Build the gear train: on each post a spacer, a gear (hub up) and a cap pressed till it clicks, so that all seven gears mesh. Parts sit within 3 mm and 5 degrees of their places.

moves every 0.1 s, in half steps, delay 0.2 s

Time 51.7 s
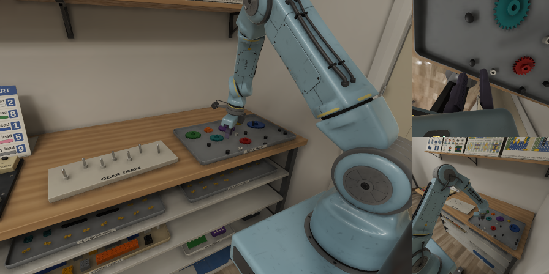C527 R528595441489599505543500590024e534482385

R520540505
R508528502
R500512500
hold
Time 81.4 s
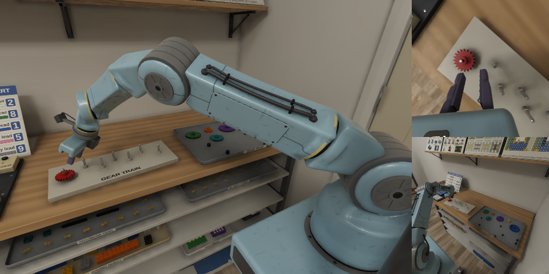C527 R400593396453588507515500599028e485511350

R613500572499530497500
R610502572499530497500
R612502574499532497500
R610500572498530499500
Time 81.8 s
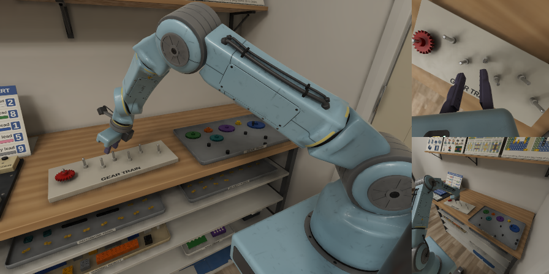C527 R424593412457589517537500593028e493499356

R610500572498530499500
R613500572499530497500
R611502571499530497500
R611500571499530497500
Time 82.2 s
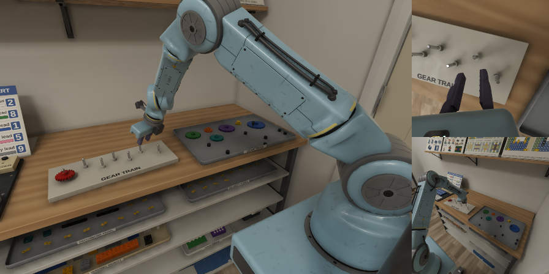C527 R448593428463589525557501582028e502493364

R613500572499530497500
R610500570498530499500e541490544
R611500571498530499500
R613500572498532499500
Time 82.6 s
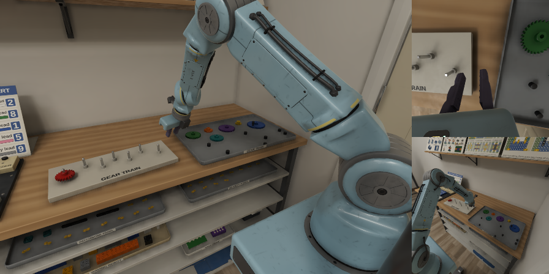C527 R475593445472590533576500565028e510490373

R612502569498530499500
R611502571498530499500
R611500571498530499500
R612500569498530499500
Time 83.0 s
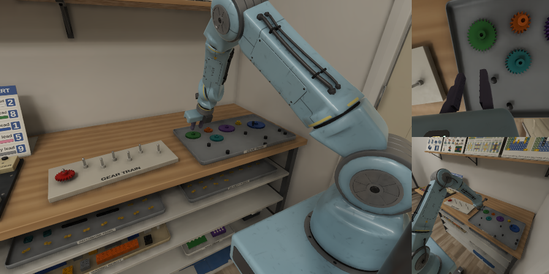C527 R497594458479591537587500549028e517491382

R612500569498530499500
R613500572500530500500
R611502568500530500500
R612500569498530499500
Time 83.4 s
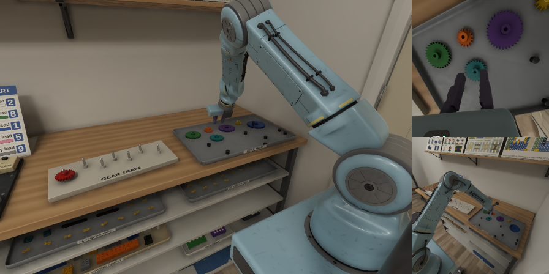C527 R522593473488591539596500527028e523496391

R611500568498530499500
R612500569498530499500
R609500567498530499500
R602504563500528500500
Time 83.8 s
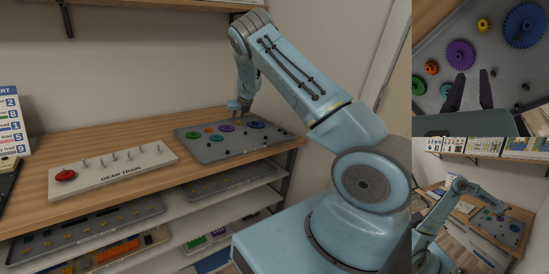C527 R546594489498592540600500505028e529506402

R582522550500522500500
R560536537500516500500
R532538520500508500500
R514528508
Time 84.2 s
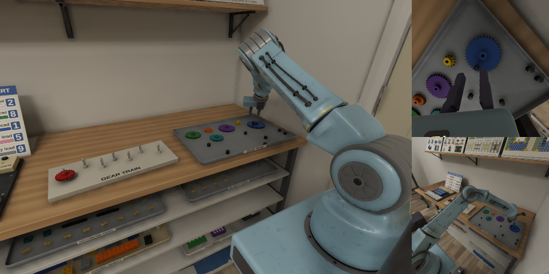C527 R567598502506592538599500485028e537517412

R502514501
hold
hold
hold
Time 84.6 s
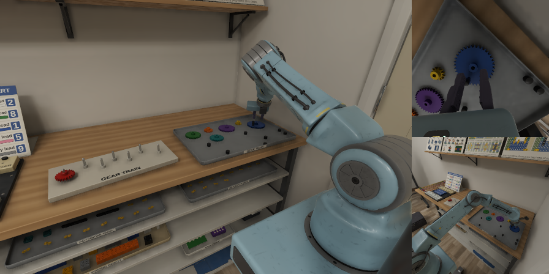C527 R569602503506592538599500484028e539520414

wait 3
R500508504
R496516510
R494528513
R494532513
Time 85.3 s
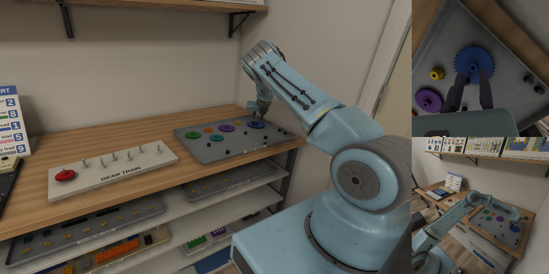C527 R569603503506592538599500484028e539522415

R498526508
R498516503
R497506501
hold
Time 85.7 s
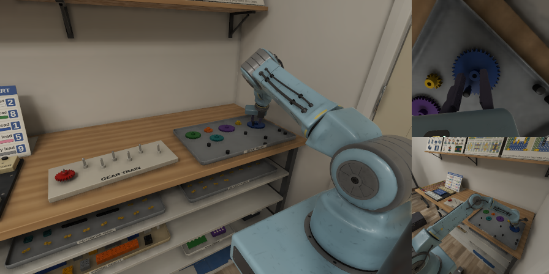C527 R568608505506592538599500484028e539527416

hold
R500500500500502500472
hold
hold
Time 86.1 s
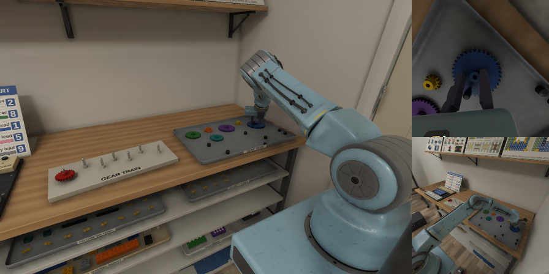C527 R568609505506592538599500483027e539527416

hold
hold
hold
hold
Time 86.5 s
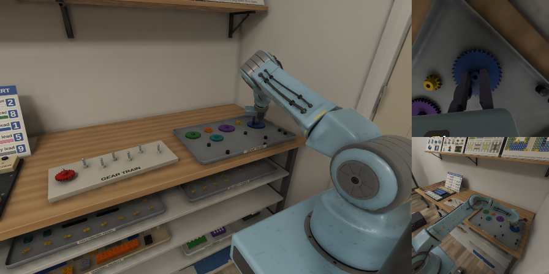C527 R567609505507592538599500483018e539527416

hold
R500486500
R500466500
R493438496500498500500
R483422490500494500500
R459432475500488500500
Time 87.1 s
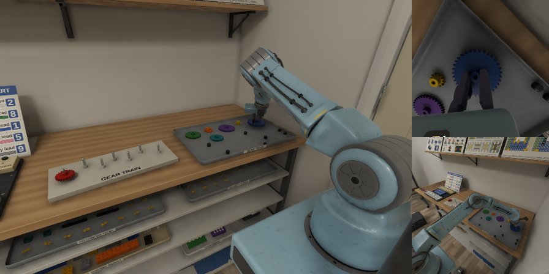C527 R567602505506592539599500484018e538522415

R432454461500482500500
R408480451500476500500
R395494442498470499500
R391500437498470499500
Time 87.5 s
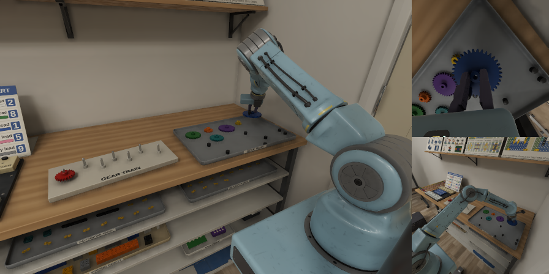C527 R553591497501592539600500497018e531510406

R389502436500470500500
R388502438500468500500
R388502438500468500500
R389500436499470502500
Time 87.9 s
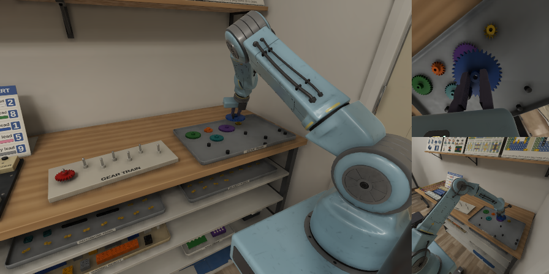C527 R530591484493592539598500520018e522502395

R391502437499470502500
R391502437500468500500
R391502437500470500500
R389500436498470499500e474488463
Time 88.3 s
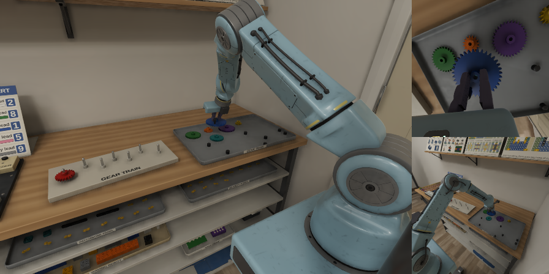C527 R506592470484592536591500542018e516497386

R391502437498470499500e474494465
R391500437500468500500e471498463
R392500436500468500500
R391500437499470502500
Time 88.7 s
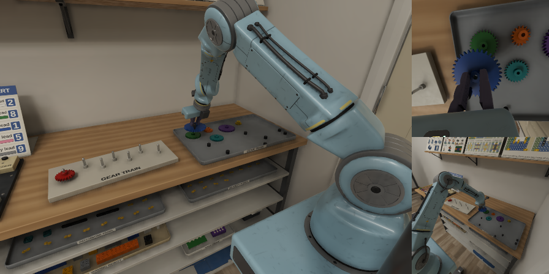C527 R482592457476592531578500562018e509495378

R391502437499470502500
R393502437500470500500
R392500436500470500500
R392500436500470500500
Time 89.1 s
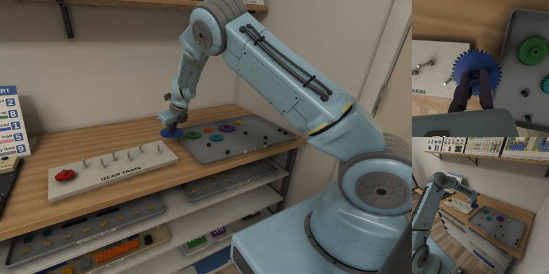C527 R458592443470592524562500578018e502498370

R391500437500470500500
R392502436500468500500
R393502437501468503500
R397500439501470503500
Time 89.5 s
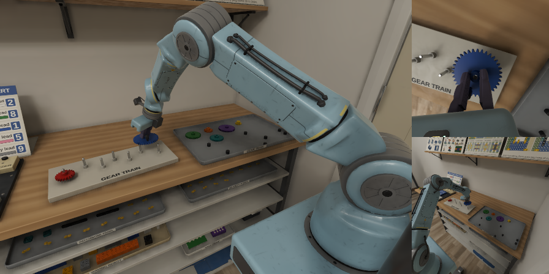C527 R434593429465592516542500591018e494504364

R398500440500472500500
R412502448500476500500
R431502460500480500500
R455498475499486502500
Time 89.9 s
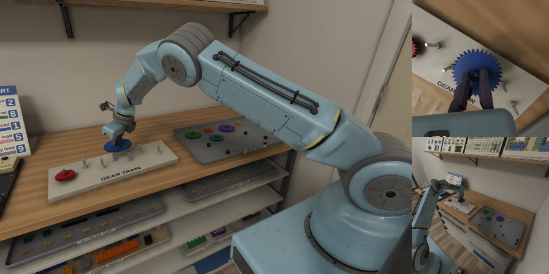C527 R413593416462592509522500597018e487513360

R471500482499492502500
R488500493
hold
hold
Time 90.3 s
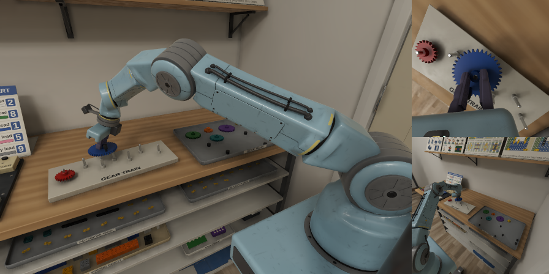C527 R406593412461592506516500599018e485518360

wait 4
R493500493
R483500485
R468502476
R458504469
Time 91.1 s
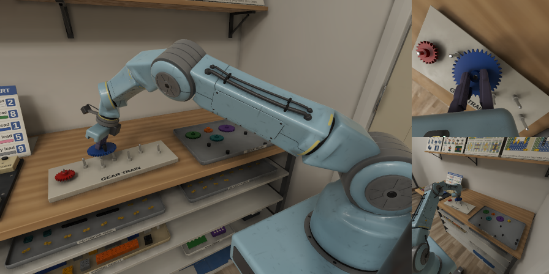C527 R405593411461592506516500599018e484519359

R457506467
R462504470
R473502479
R483502490
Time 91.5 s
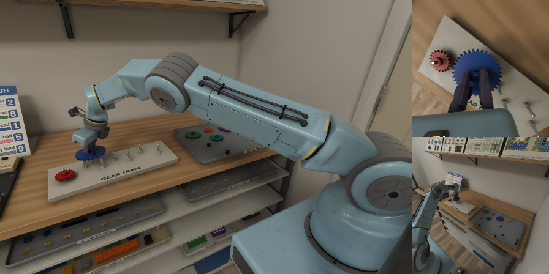C527 R396594404461592506516500599018e481526356

R493504496
R498510499
R500514500
R500512500
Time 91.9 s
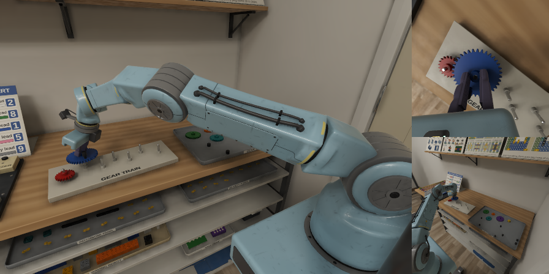C527 R393595402461592506516500599018e480529356

R499508502
hold
hold
R499512502
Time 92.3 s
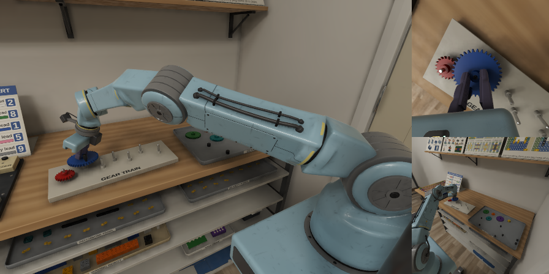C527 R393597402462592506516501599018e480530356

R499524502
R499528502
R499520502
R499512502
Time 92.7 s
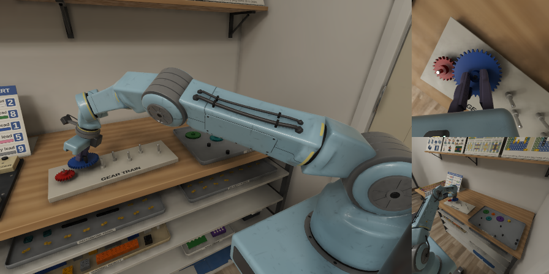C527 R393600402462592506516501599018e479532356

hold
R499500502
hold
R499500502501500498510
R500500504501500498509
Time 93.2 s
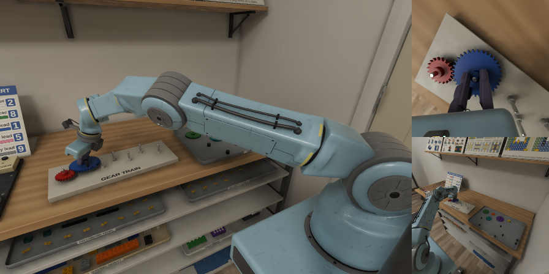C527 R393602402461592506516500599018e479533356

hold
R501498503
hold
hold
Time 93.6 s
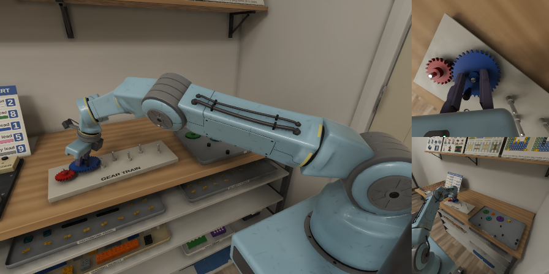C527 R393602403462592506516500599028e479534357

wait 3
R502482501
R509464505500502500500
R528452519500506500500
R552456537500508500500
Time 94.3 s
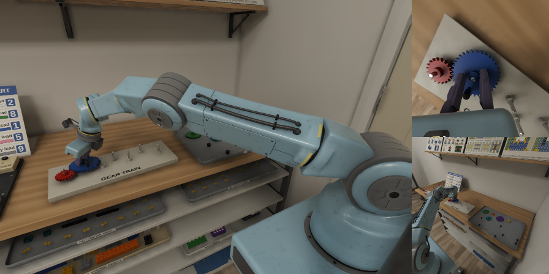C527 R393600403462592506516500599028e480531357

R580468556500512500500
R599488568500516500500
R606500572500518500500
R609502574500518500500
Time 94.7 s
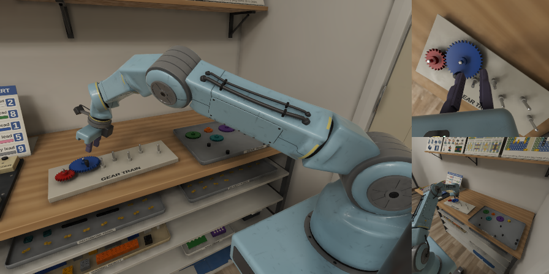C527 R407592412462592509523500597028e486515358

R608500576500518500500
R608500576500518500500
R608500576498516499500
R608500576498516499500
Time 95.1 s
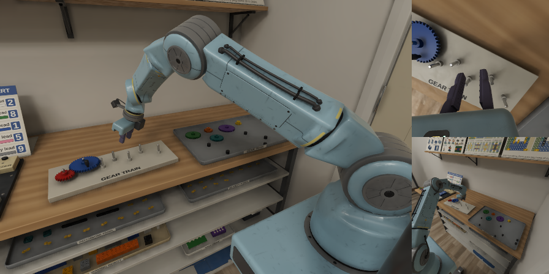C527 R430592429463592514536500593028e495504366

R608500576500518500500
R611500575500518500500
R609500574500518500500
R610500577501518498500
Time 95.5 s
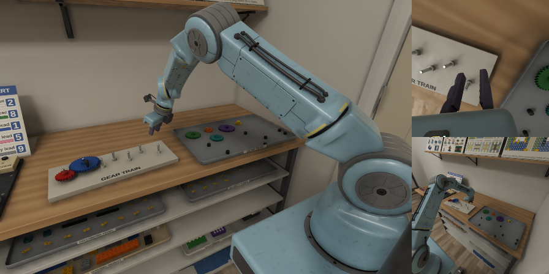C527 R454592445466592519548500588028e505499376

R607500575501518498500
R607500575500518500500
R611500575500518500500
R613500576500518500500
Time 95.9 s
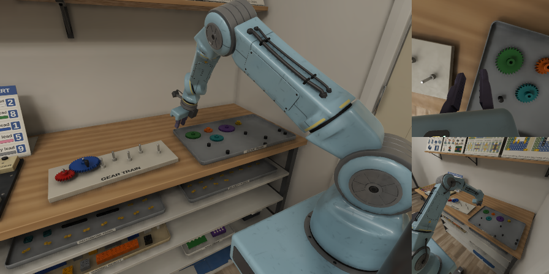C527 R480592463469592524561500580028e515498386

R607500575500516500500
R607500575500516500500
R609500574500518500500
R611500575500518500500
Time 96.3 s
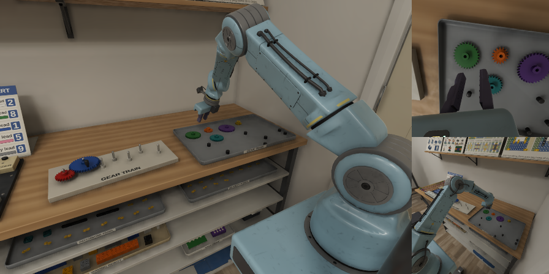C527 R504592480472592527570500571028e525501397

R609500574500518500500
R608500573500518500500
R606502572500516500500
R599508568501516498500
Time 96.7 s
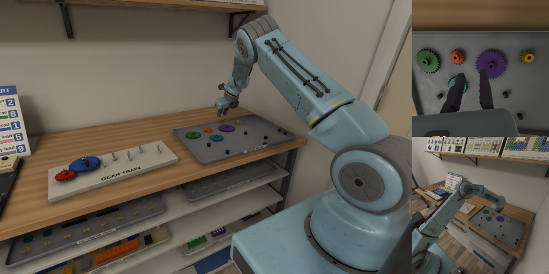C527 R525592494476592530578500562028e537508407

R574526552503512499500
R551544536502508501500
R525542517
R509530505
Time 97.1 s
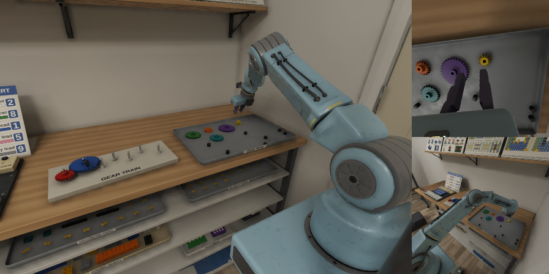C527 R544596507479592533584500554028e546519416

R500516500
R500506500
hold
hold
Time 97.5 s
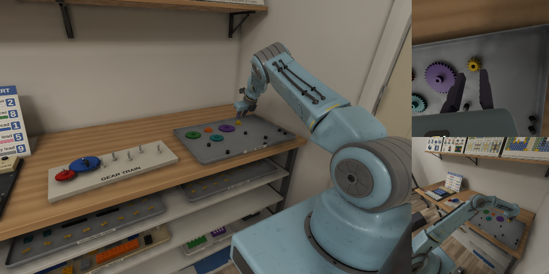C527 R546602508479592533585500553028e547521417

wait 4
R496508502
R492516505
R490528508
R488532509
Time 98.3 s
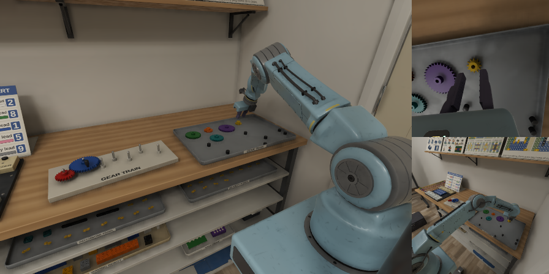C527 R546603509479592533585500553028e547523418

R492526505
R494518501
hold
hold
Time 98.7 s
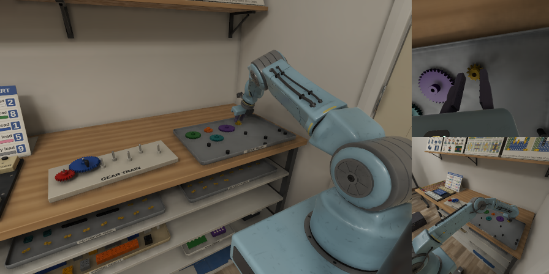C527 R544608510479592533585500553028e546528419

R501500498500500500472
hold
hold
hold
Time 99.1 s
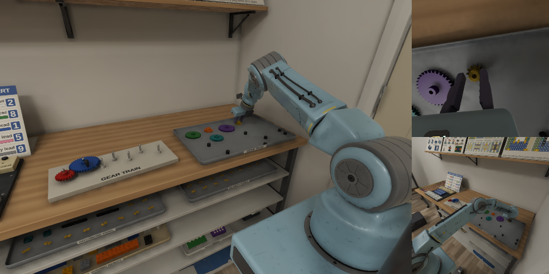C527 R544609510479592533585500553022e546528419

hold
hold
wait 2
R500484500
R498464499
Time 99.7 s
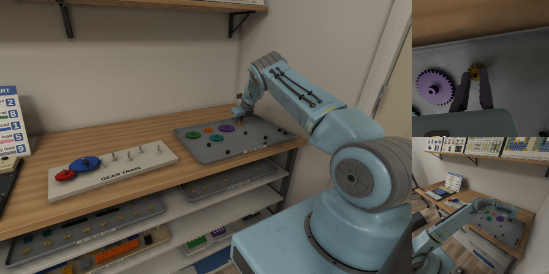C527 R544609510479592533585500553017e546528419

R495436497
R489420491498498499500
R471424475498492499500
R447446456500486500500
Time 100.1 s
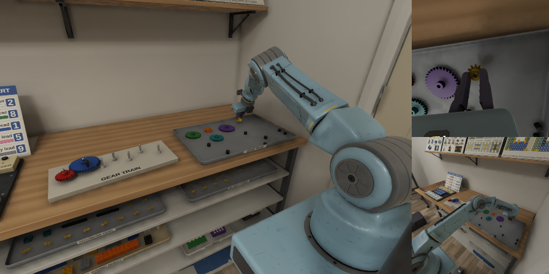C527 R543599509479592533585500553017e545520416

R423474439500480500500
R408492425500476500500
R404500420500476500500
R405500421498476499500
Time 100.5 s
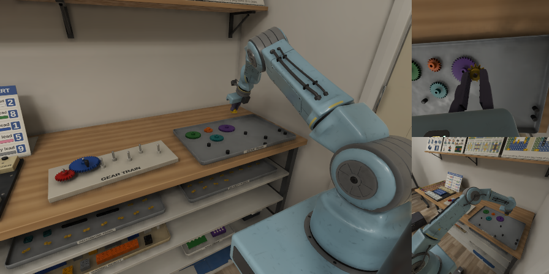C527 R527589496475592530576500565017e537507407

R404500420498476499500
R402500419500474500500
R405500421500474500500
R404502420498474499500
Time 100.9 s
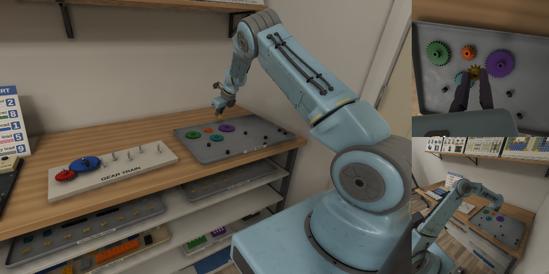C527 R509589481471592526565499576017e529499397

R401502420498476499500
R403500421500474500500
R404498420499474502500
R406500419500476500500
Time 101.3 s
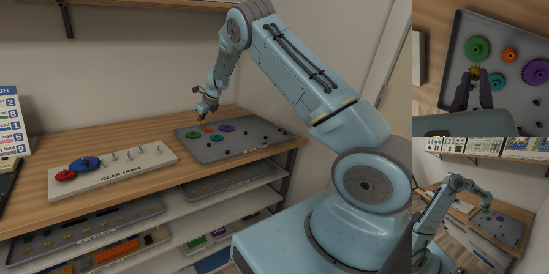C527 R485590461466592518546499589017e521494388

R403502417500474500500
R402500419500474500500
R404500423500476500500
R402500419500476500500
